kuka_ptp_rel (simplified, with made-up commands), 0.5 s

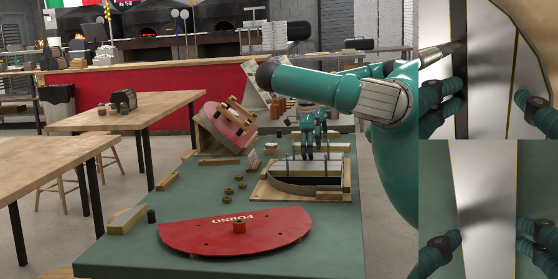R joints 90 73 -70 98 -90 83 -63, 522 -286 24, 0 0 -100, 32 -95 0, 51, tips 0 -34 145, 12 33 147, -12 33 147. L joints 121 31 -92 94 -79 74 21, 440 -53 48, 0 1 -100, 42 -91 -1, 51, tips 0 35 146, 12 -33 147, -12 -34 147. Torso joints 419. Base. Camera -445 1451 522, 65 -72 -22, -75 -65 -8

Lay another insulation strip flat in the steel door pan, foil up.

R: PTP_REL {A1 1.99, A2 0.86, A3 1.09, A4 0.83, A5 1.61, A6 2.51, A7 0.46}
R: GRIP(35.4)
R: SET_thumb({thumb_x 0.0, thumb_y 2.0, thumb_z -0.8})
R: SET_index({index_x 0.0, index_y -1.9, index_z -0.1})
R: SET_middle({middle_x 0.0, middle_y -1.9, middle_z -0.1})
L: PTP_REL {A1 4.22, A2 3.66, A3 2.40, A4 1.69, A5 4.55, A6 3.54, A7 -1.25}
L: GRIP(51.2)
